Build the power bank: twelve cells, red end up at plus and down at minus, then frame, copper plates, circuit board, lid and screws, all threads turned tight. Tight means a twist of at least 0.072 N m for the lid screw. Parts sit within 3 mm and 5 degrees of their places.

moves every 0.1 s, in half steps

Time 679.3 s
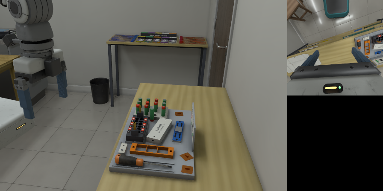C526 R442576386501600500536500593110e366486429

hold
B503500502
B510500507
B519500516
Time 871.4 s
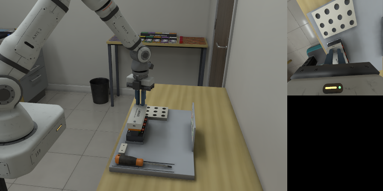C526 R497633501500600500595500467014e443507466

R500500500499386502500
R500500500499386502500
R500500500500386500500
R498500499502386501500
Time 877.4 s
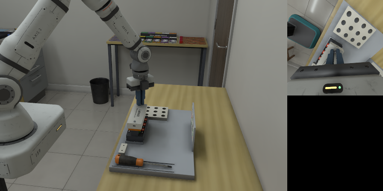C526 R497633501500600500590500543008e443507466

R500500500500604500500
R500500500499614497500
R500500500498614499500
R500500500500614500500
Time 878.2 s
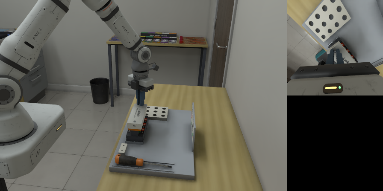C526 R497633501500600500573500432008e443507466

R500500500500498500507
hold
hold
hold
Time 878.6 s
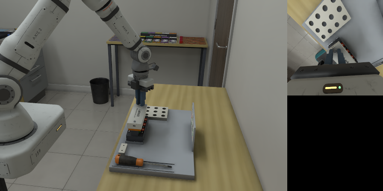C526 R497633501500600500574500433015e443508466

R500498500500494500500
R500498500500456500500
R500500500500412500500
R498500499500390500500
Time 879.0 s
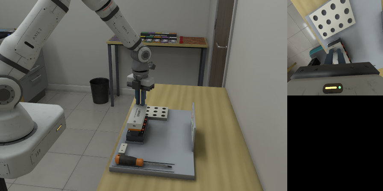C526 R497633501500600500591500459015e443507466

R498500499500386500500
R500500500500386500500
R500500500500386500500
R500500500502386501500
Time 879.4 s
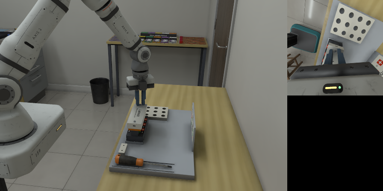C526 R497633501500600500592500539015e443507466

R500498500501386503500
R500498500499386502500
R500500500500386500500
R500500500500388500500
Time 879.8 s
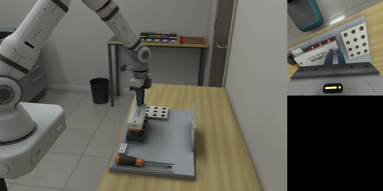C526 R497633501500600500534500594015e443507466

R500500500500388500500
R500500500500386500500
R498500499500386500500
R500498500500386500500
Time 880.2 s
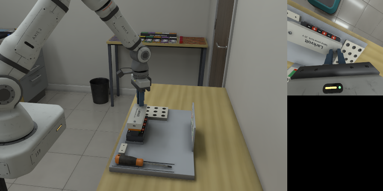C526 R497633501500600500454500589015e443507466

R500500500499386502500
R500500500499386502500
R500500500500386500500
R500498500500386500500
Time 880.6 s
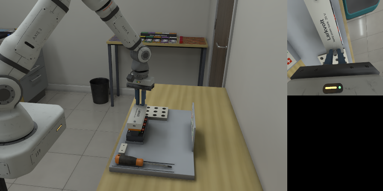C526 R497633501500600500404500526015e443507466

R500500500500386500500
R500500500500386500500
R500500500500386500500
R500498500500386500500
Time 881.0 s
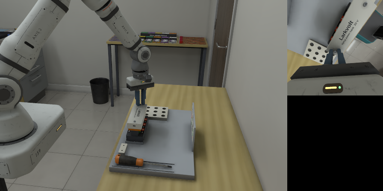C526 R497633501500600500415500447015e443507466

R500500500499388502500
R500500500499388502500
R500500500502386501500
R498500499502386501500
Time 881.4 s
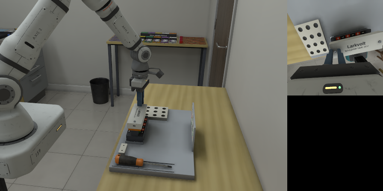C526 R497633501500600500481500402015e443507466

R498500499500394500500
R500500500500432500500
R500498500500474500500
hold
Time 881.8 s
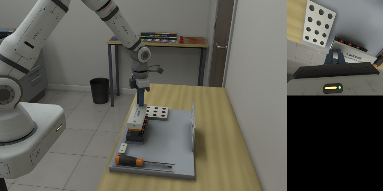C526 R497633501500600500532500405015e443507466

R500500500500500500492
hold
hold
hold
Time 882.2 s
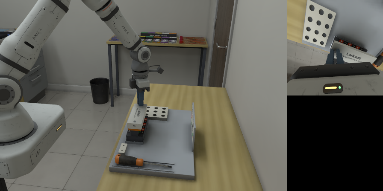C526 R497633501500600500532500405008e443507466

R500500500500508500500
R500500500500546500497
R500500500500588500500
R500500500500610500500
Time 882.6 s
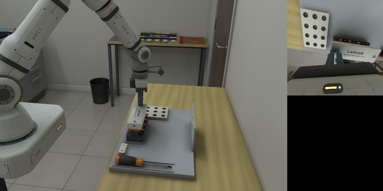C526 R497633501500600500500500400007e443507466

R500500500501614498500
R500500500501614498500
R500500500500612500500
R500500500500614500500
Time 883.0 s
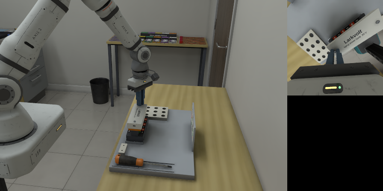C526 R497633501500600500427500432007e443507466

R500500500500614500500
R500500500500614500500
R500500500500614500500
R500500500498614499500
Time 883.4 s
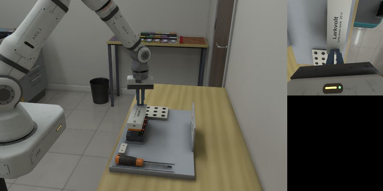C526 R497633501500600500400500507007e443507466

R500500500498614499500
R500500500500614500500
R500500500501614498500
R500500500501614498500
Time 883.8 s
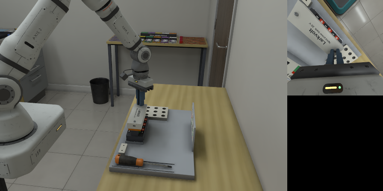C526 R497633501500600500438500579007e443507466

R500500500500614500500
R500500500500614500500
R500498500500614500500
R500500500500614500500
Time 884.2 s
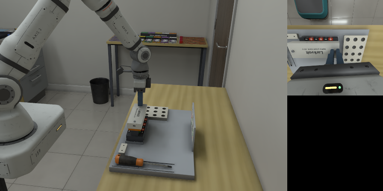C526 R497633501500600500516500599007e443507466

R500500500500614500500
R500500500498612499500
R500498500498614499500
R500500500500614500500
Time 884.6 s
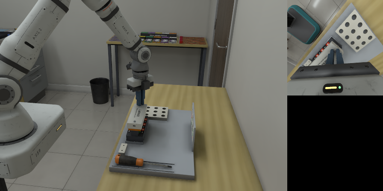C526 R497633501500600500583500555007e443508466

R500500500501614498500
R500500500500614500500
R500498500500614500500
R500498500498614499500
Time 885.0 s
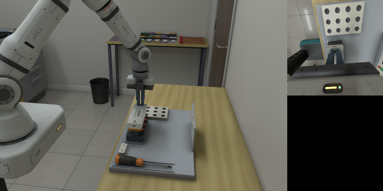C526 R497633501500600500597501476007e443507466

R500500500498606499500
R500500500501568498500
R500498500501526498500
hold
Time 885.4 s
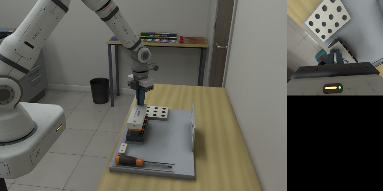C526 R497633501500600500573500432007e443507466

hold
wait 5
R500496500500500500507
hold
hold
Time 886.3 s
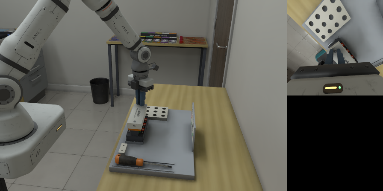C526 R497633501500600500573500432014e443507466

hold
R500502500500476500500
R500500500500432500500
R500500500500398500500
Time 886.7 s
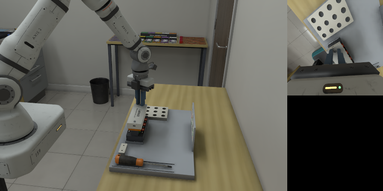C526 R497633501500600500586500449014e443507466

R500500500500386500500
R500500500500386500500
R498500499500386500500
R498500499500386500500
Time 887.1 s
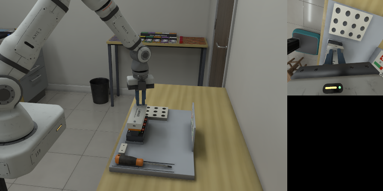C526 R497633501500600500596500529014e443507466

R500500500499384502500
R500498500499384502500
R500500500500386500500
R500500500500386500500
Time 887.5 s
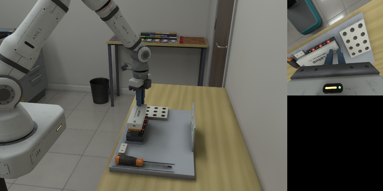C526 R497633501500600500543500590014e443507466

R500500500500386500500
R500500500500386500500
R500498500500386500500
R500498500499386502500
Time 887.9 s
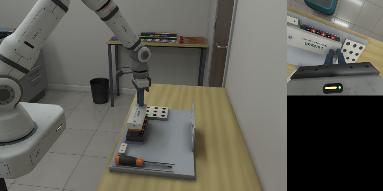C526 R497633501500600500462500593014e443507466

R500500500499386502500
R500500500500386500500
R500500500500384500500
R498500499500410500500
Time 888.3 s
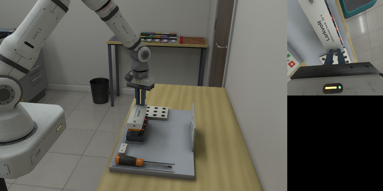C526 R497633501500600500406500534014e443507466

R500500500500454500500
hold
hold
R500500500500500500492
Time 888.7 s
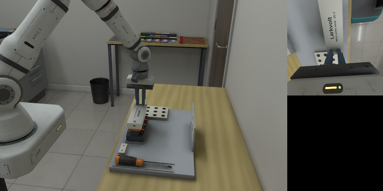C526 R497633501500600500401500515014e443507466

hold
hold
hold
hold
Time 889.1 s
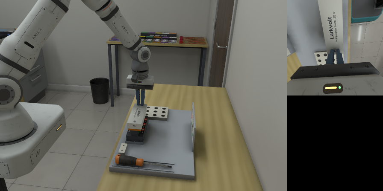C526 R497633501500600500401500514007e443507466

R500500500500502500497
R500500500500526500500
R500500500500568500500
R500500500500602500500
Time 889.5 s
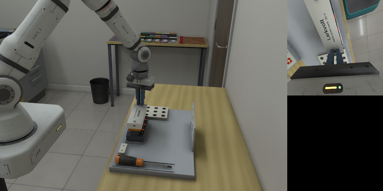C526 R497633501500600500411500545007e443507466

R500500500500614500500
R500500500500614500500
R500500500500614500500
R500500500500614500500
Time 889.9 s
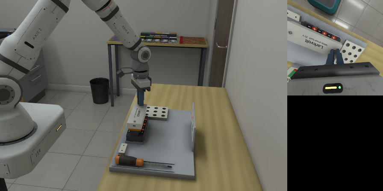C526 R497633501500600500473500596007e443507466

R500500500500616500500
R500500500498616499500
R500500500498614499500
R500500500501614498500
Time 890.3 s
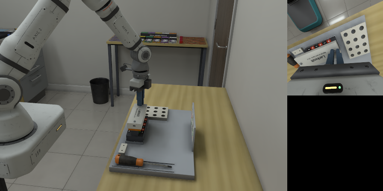C526 R497633501500600500553500585007e443508466

R499500502501614498500
R500500500500490500500
hold
hold
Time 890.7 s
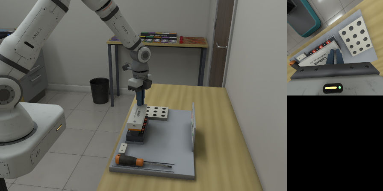C526 R497633501500600500558500581007e443507466

hold
hold
R500500500500512500500
R500500500500522500500
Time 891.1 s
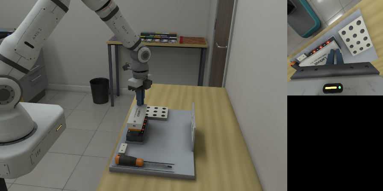C526 R497633501500600500562500578007e443507466

R500500500500528500500
R500500500500526500500
R500500500500520500500
R500500500500514500500
